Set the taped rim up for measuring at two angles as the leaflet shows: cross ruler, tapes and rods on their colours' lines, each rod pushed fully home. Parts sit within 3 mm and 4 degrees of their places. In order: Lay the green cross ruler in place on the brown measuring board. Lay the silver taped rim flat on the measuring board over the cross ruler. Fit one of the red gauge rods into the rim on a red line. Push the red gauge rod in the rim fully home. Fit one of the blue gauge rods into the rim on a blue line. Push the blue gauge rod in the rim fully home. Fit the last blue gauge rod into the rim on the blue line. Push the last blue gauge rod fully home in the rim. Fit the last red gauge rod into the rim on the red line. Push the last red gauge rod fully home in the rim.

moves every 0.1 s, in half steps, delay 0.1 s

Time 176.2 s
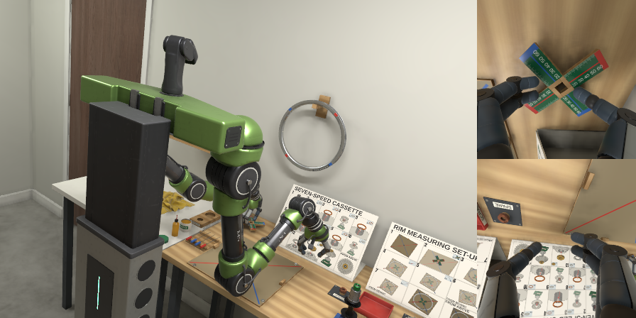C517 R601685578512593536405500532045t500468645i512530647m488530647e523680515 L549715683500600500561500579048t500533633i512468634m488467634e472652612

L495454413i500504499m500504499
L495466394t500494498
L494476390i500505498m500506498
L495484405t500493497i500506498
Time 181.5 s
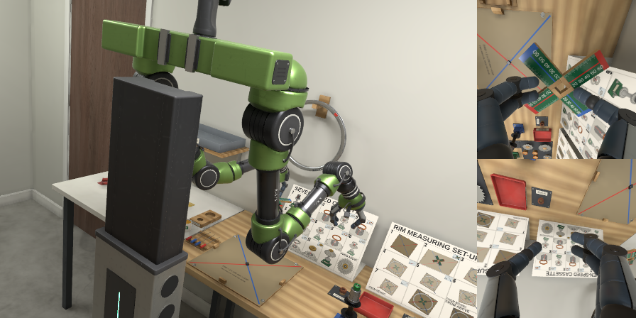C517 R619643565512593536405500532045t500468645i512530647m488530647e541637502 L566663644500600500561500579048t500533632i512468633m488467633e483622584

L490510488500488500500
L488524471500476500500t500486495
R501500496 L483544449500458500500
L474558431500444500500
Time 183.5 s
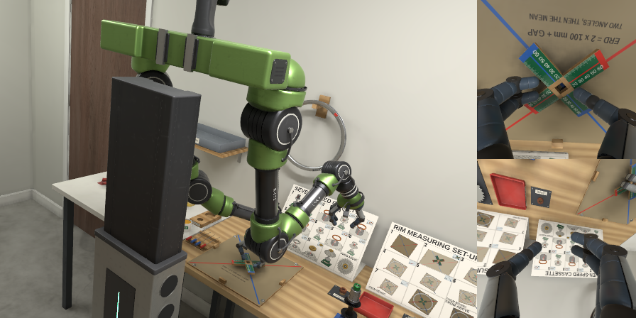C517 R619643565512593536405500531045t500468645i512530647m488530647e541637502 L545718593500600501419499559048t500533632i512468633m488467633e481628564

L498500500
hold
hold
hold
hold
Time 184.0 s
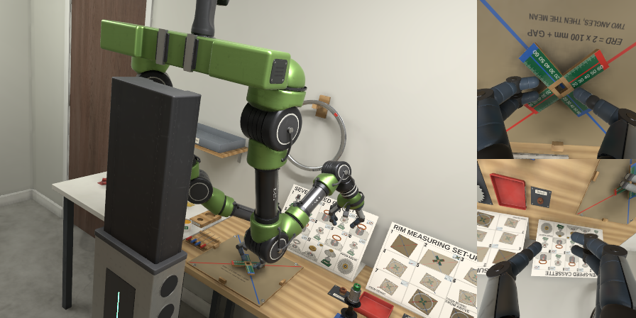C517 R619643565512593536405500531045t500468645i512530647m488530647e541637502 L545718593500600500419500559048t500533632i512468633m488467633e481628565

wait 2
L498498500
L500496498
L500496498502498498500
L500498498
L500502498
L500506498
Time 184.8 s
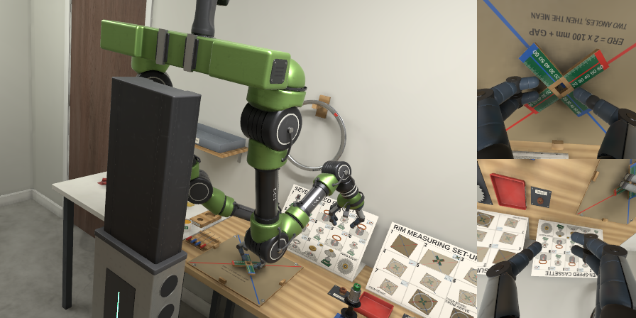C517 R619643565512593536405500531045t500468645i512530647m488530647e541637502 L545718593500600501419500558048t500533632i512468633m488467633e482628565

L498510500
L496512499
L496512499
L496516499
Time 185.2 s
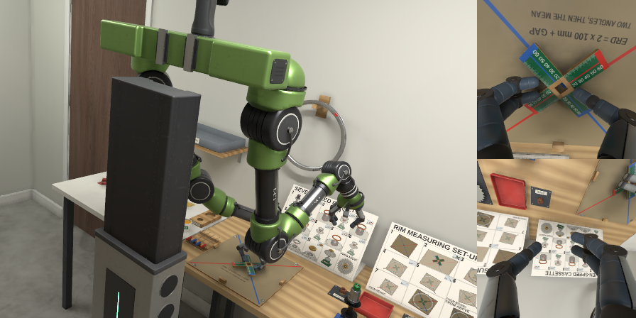C517 R619642564512593536405500531045t500468645i512530647m488530647e541637502 L546719593500600502419499558048t500533631i512468633m488467633e483627565

L496518499
hold
hold
hold
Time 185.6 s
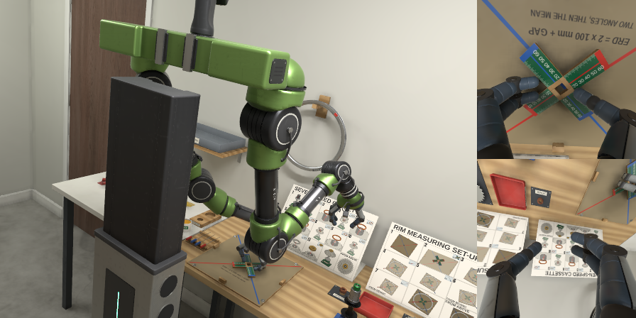C517 R619642565512593536405500531045t500468645i512530647m488530647e541637502 L546719592500600502419498558048t500533631i512468633m488467633e484626565

Lt500489497i500509498m500509498
Lt500496499i500503499m500503499
Lt500501501i500499501m500499501
Lt500502504i500498504m500498504
Lt500504507i500496506m500496506
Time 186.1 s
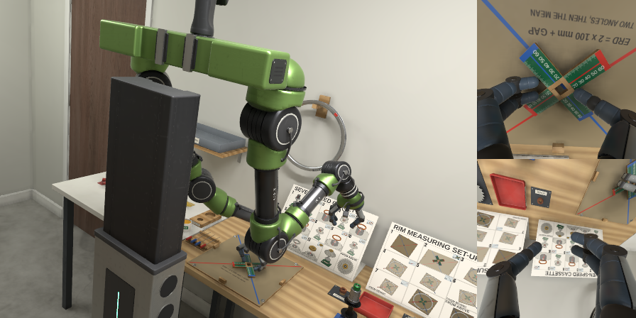C517 R619643565512593536405500531045t500468645i512530647m488530647e541637502 L546720593500600502419499558049t500533630i512467634m488467633e484626565

Lt500504507i500498506m500496507
Lt500507509i500495506m500496506
Lt500505507i500495505m500497504
Lt500505506i500494505m500496504
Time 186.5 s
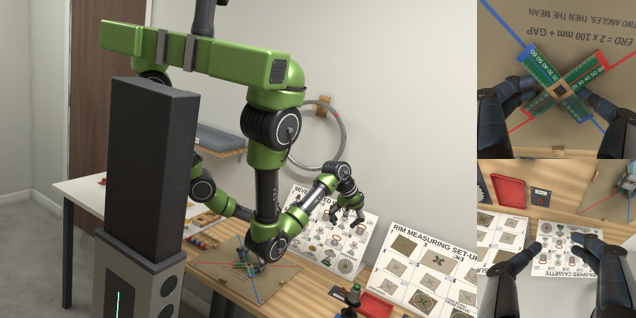C517 R619642565512593536405500531045t500468645i512530647m488530647e541637502 L546720593500600501419500558061t500540640i512463641m488462641e484626565

Lt500502502i500493504
Li500493503m500499500
L496508501i500494502
Lt500497500i500499500m500504500
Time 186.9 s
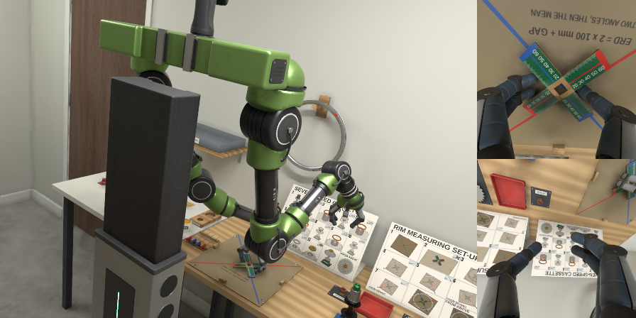C517 R619642565512593536405500532045t500468645i512530647m488530647e541637502 L546720592501600501419500558063t500541642i512462643m488459643e484626565

L496506501t500491499i500504499m500508500
L496504499t500488498i500507498m500510499
L496502499t500489498i500507499m500507499
L496498499t500495499i500504499m500504499
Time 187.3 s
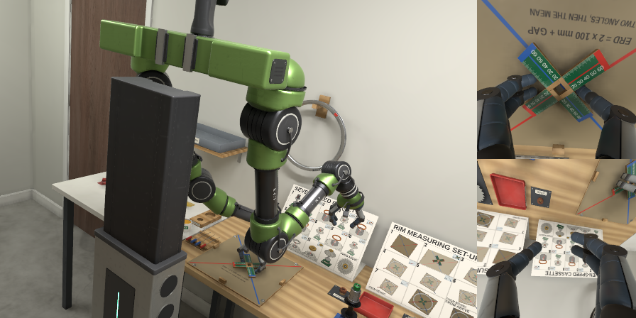C517 R619643565512593536405500531045t500468645i512530647m488530647e541637502 L546720593500600501419500558055t500536641i512464642m488464642e484627565

L494490499t500497499i500503499
L494480499t500498499i500502499m500503499
L496462499t500498499m500502499
L496448499t500498499i500501499
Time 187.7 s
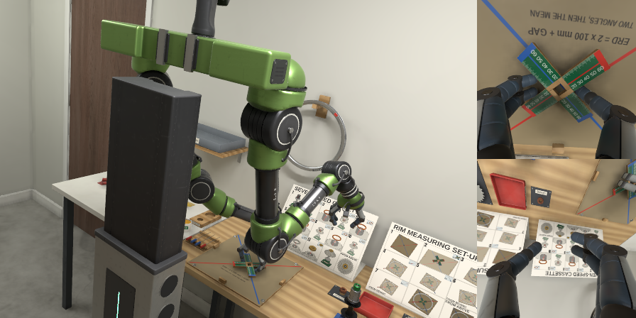C517 R619642565512593536405500531045t500468645i512530647m488530647e541637502 L546718593500600501419500558056t500537641i512464642m488464642e481628564

L498434500t500499499m500501499
L498430500i500500499m500500499
L498438500t500501500i500499500m500499500
L498450500t500501500i500498500
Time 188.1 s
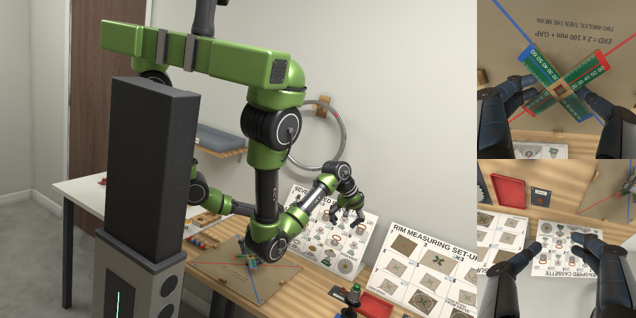C517 R619642565512593536405500531045t500468645i512530647m488530647e541637502 L546706593501600501419500558057t500537640i512463641m488463641e477630563

L496470499t500502500m500499500
hold
Lt500503500i500498500m500498500
hold
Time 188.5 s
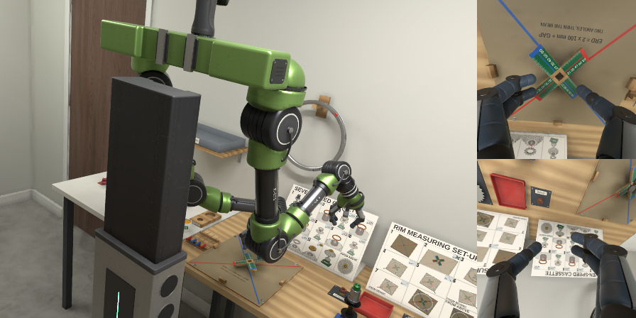C517 R619642565512593536405500531045t500468645i512530647m488530647e541637502 L545702592500600501419500558060t500539640i512462641m488462641e476631563

Lm500498500
hold
Lt500502501i500498501m500497501
Lt500510504i500491504m500490504
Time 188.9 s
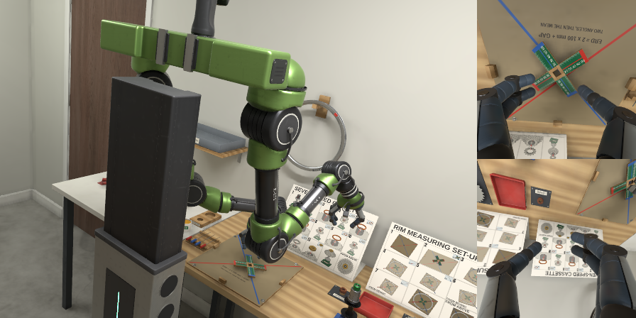C517 R619642565512593536405500531045t500468645i512530647m488530647e541637502 L545702593500600501419500558063t500541640i512461641m488460641e476630563

Lt500519507i500480507m500481506
Lt500527505i500472505m500473504
Lt500524502i500475502m500476502
hold
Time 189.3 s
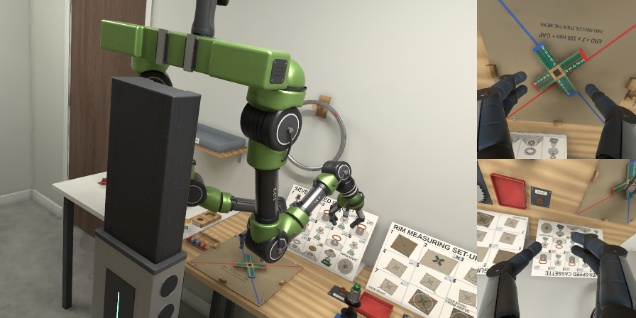C517 R619642565512593536405500531045t500468645i512530647m488530647e541637502 L545702593500600501419500558118t500568647i512432648m488433647e476630563

Lt500507499m500493499
Lt500503499
hold
hold
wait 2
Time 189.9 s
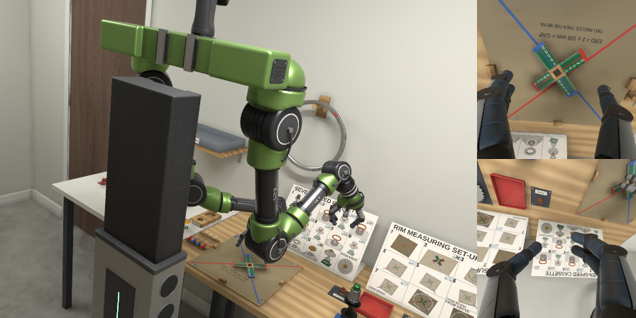C517 R619643565512593536405500531045t500468645i512530647m488530647e541637502 L545702593500600501419500558126t500575645i512426647m488426646e476630563

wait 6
L498504500
L498510500498500500500t500495500i500504499m500505500
L498514500t500488500i500512499m500513500
L498514500t500488500
L498514500t500489500i500511500m500511500
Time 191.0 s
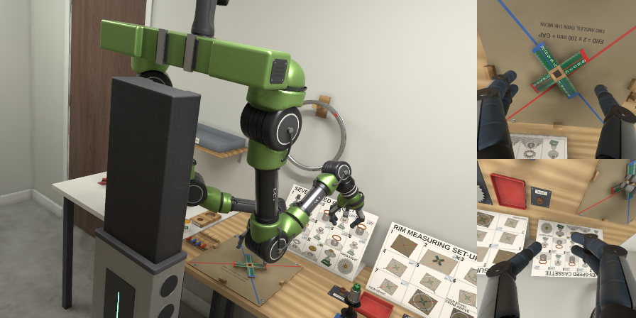C517 R619643565512593536405500531045t500468645i512530647m488530647e541637502 L546704593500600500419500558112t500565646i512437647m488437647e477630564

L498512500t500489500i500512500m500511500
Lt500488500i500513500m500512500
Lt500489500i500512500m500512500
L496500499i500501500m500503500
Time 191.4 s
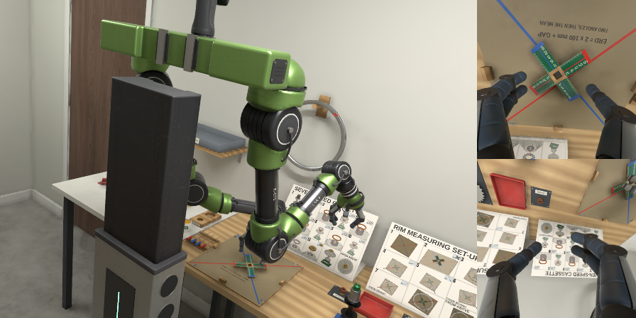C517 R619643565512593536405500531045t500468645i512530647m488530647e541637502 L546706593500600500419500558083t500551646i512451646m488451647e478630564

Lt500494500i500505500m500505500
Lt500498500
Lt500496500m500504500
Lt500486499i500511500m500511500
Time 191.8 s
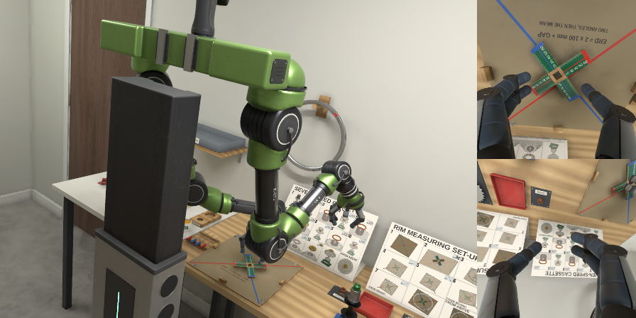C517 R619643565512593536405500531045t500468645i512530647m488530647e541637502 L546706593500600500419500558076t500547646i512454646m488454647e477630564

Lt500497500i500503500m500503500
Lt500489499i500509500m500509500
Lt500506500i500497500m500497500
Lt500505500
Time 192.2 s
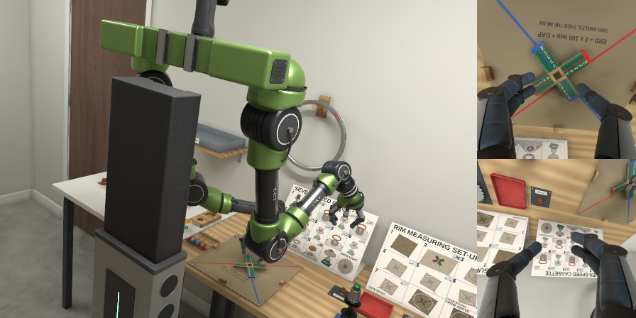C517 R619643565512593536405500531045t500468645i512530647m488530647e541637502 L546706593500600500419500558060t500538645i512461647m488461647e477630564

Li500495500
hold
hold
L498508500502504502500m500499500
L500518498505506503500
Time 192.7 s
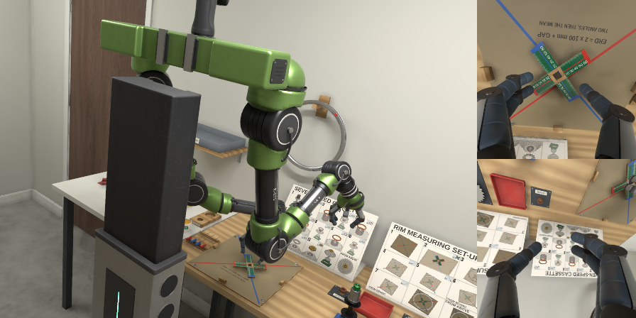C517 R619643565512593536405500531045t500468645i512530647m488530647e541637502 L546706593500600500419500558071t500545645i512457647m488457647e478630564

L503532497509510504500
L505540495512510503500
L503544497512510503500
L501544496508508502500
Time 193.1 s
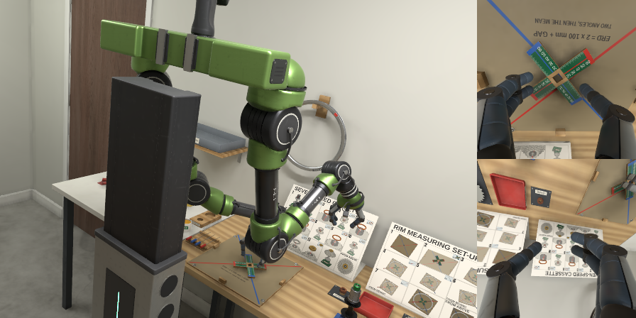C517 R619643565512593536405500532045t500468645i512530647m488530647e541637502 L546712592498600505422495562071t500545645i512456647m488456647e481628563

L498536498
L498526500
L496516499
L498510500t500497495i500504494m500504494
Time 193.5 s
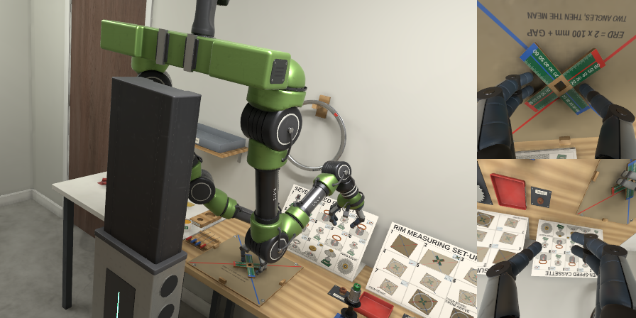C517 R619642565512593536405500532045t500468645i512530647m488530647e541637502 L547718592498600508424493565071t500545645i512457646m488456647e484626563

L496510501t500495493i500504493m500505493
L496508501502500500500t500495493i500505493m500504493
Lt500495493i500505493m500504493
L498500500t500495493i500505493m500504493
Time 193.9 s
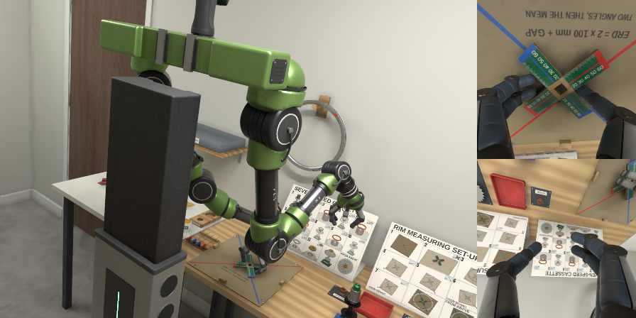C517 R619643565512593536405500531045t500468645i512530647m488530647e541637502 L547720592498600508424493565059t500539638i512463638m488462639e485626563

L496500499t500495493i500505493m500504493
Lt500499500i500500501m500500501
L496500499t500494501i500503502m500503502
Lt500487499i500508501m500508501
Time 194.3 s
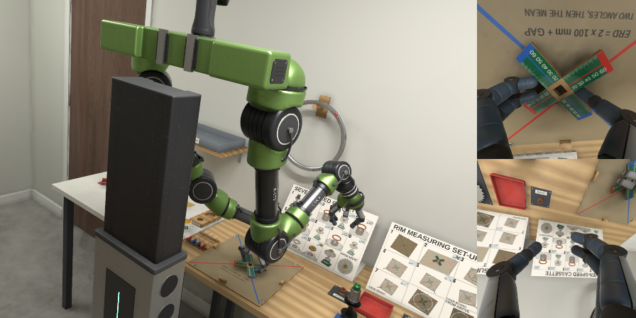C517 R619642565512593536405500531045t500468645i512530647m488530647e541637502 L547720592498600509424493565055t500537634i512465634m488464635e485626563

Li500510499m500510499
Lt500487496i500510497m500511497
Li500510497
Lt500487495m500512496
L496496499t500486495i500511496
L496492501500498500500
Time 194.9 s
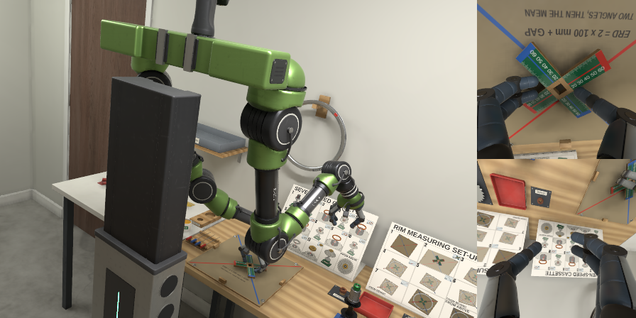C517 R619643565512593536405500532045t500468645i512530647m488530647e541637502 L547719592498600509424493565048t500532633i512468635m488466635e485626563

L494484509496496499500t500487495i500511496m500512496
L492476517492494498500
L491474523490492498500
L488480524491492496500
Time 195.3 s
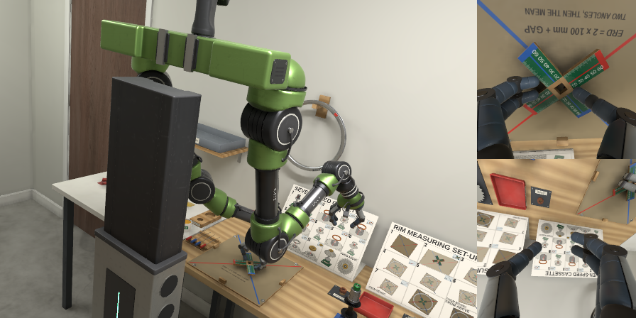C517 R619642565512593536405500531045t500468645i512530647m488530647e541637502 L546716595498600504422496562048t500532633i512468635m488467635e483627564

L488490524491492496500
L492502519493492496500
L495510511494496499500
L497514505
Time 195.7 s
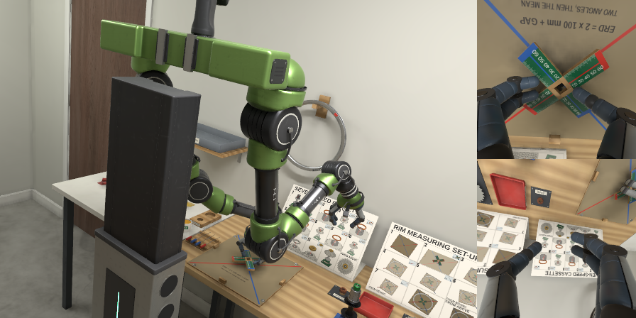C517 R619642565512593536405500531045t500468645i512530647m488530647e541637502 L545717598500600500419500559048t500532633i512468635m488467635e482627566

L498510502
hold
hold
hold
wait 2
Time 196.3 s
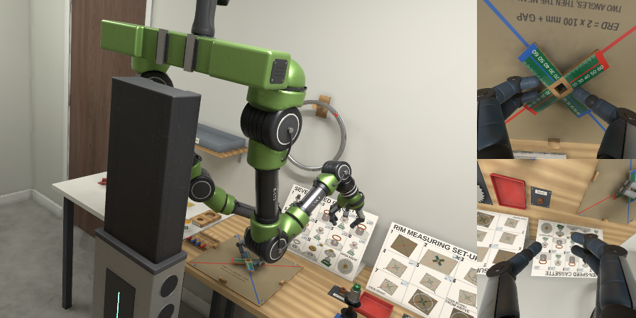C517 R619643565512593536405500531045t500468645i512530647m488530647e541637502 L545718598500600499419500559048t500532633i512468635m488467635e483627567

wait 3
L496498499500498500500
hold
L496500499
L496502499502498500500
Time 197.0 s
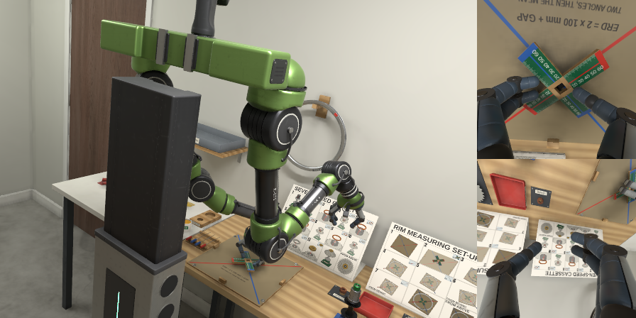C517 R619643565512593536405500531045t500468645i512530647m488530647e541637502 L545718598500600499419500558048t500532633i512468635m488467635e483627567

L496504499
L498508500
L498510500
L498512500
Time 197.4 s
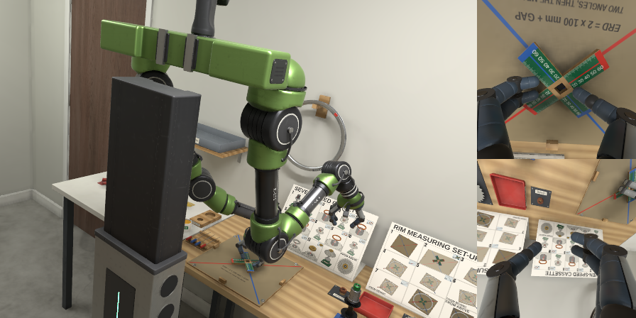C517 R619643565512593536405500531045t500468645i512530647m488530647e541637502 L545719598499600500418499558048t500532633i512468635m488467635e484626567

L496510499
L496508499
L496506499
L498504500
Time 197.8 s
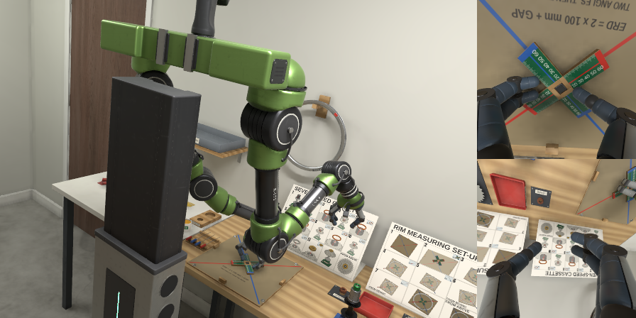C517 R619642565512593536405500531045t500468645i512530647m488530647e541637502 L545721598499600500418499558048t500532633i512468634m488467635e485625567

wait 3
Lt500493498i500505499m500506499
Lt500499500i500500501m500500501
Lt500501502i500498502m500498502
Lt500503505i500497505m500497505
Lt500504507i500497506m500496507
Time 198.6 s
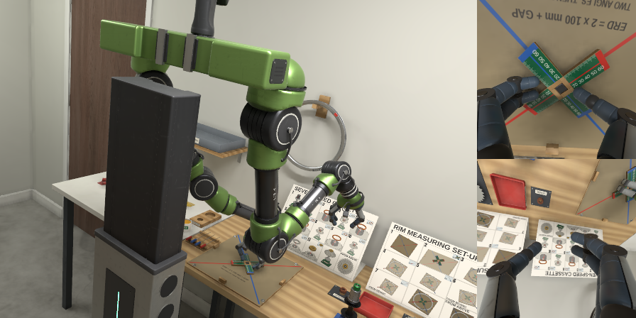C517 R619642565512593536405500531045t500468645i512530647m488530647e541637502 L545721598499600501418499558050t500533634i512466636m488465637e485625568

Lt500505506i500497505
Lt500504505m500498504
Lt500501503
Lm500497503
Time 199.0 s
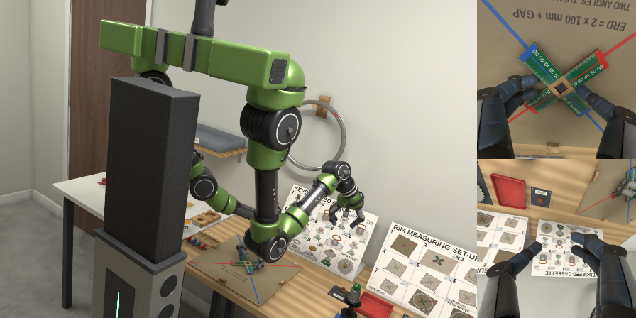C517 R619642565512593536405500531045t500468645i512530647m488530647e541637502 L545720598500600500419500558058t500539640i512464641m488464641e485625567

Lt500499502m500496503
L496506499t500499501
Lt500498500m500495502
L496506499m500494502
L496504499
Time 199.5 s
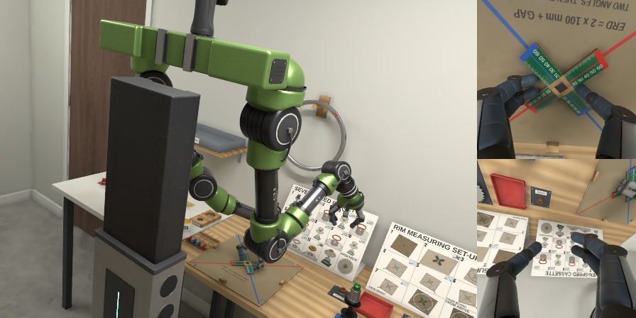C517 R619642565512593536405500531045t500468645i512530647m488530647e541637502 L545720598500600500419500558058t500538641i512464641m488464642e485626567

L496498499m500493502
L496490499t500498499
L496474499
L496456499t500498499m500497500
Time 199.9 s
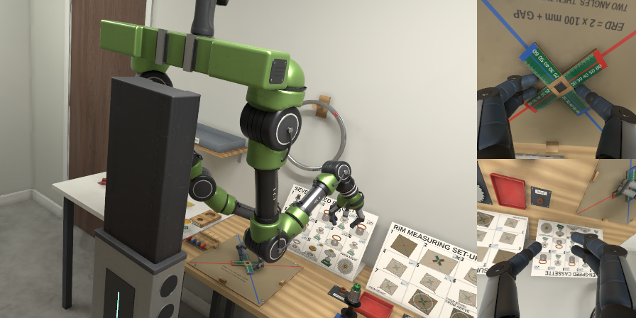C517 R619643565512593536405500531045t500468645i512530647m488530647e541637502 L545719598500600500418500558059t500537640i512464641m488458644e483627567

L496440499t500501500i500499500m500502498
L496432499t500503500i500498500m500503497
L496432499t500504500i500497500
L496442499m500500499
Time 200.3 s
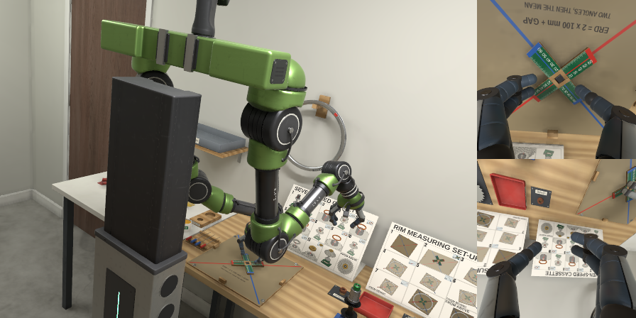C517 R619642565512593536405500531045t500468645i512530647m488530647e541637502 L544708598500600500418499558060t500538640i512462641m488461642e478629566

L498460500t500502500
hold
L498492500t500501500i500499500
hold
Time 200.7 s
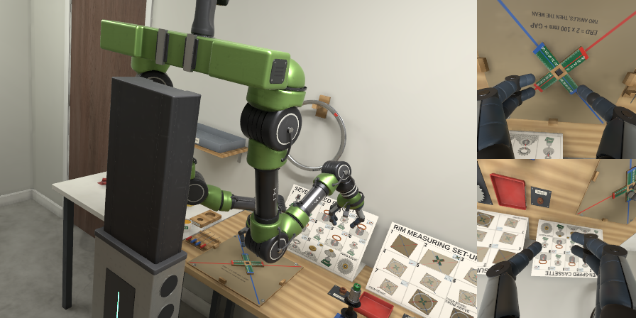C517 R619643565512593536405500531045t500468645i512530647m488530647e541637502 L545703598499600500418499558063t500540640i512461641m488460641e477630565

Lt500501500
hold
Lt500502501i500498501m500498501
Lt500510505i500490504m500490504
Lt500519507i500481506m500479506
Lt500527505i500473505m500471504
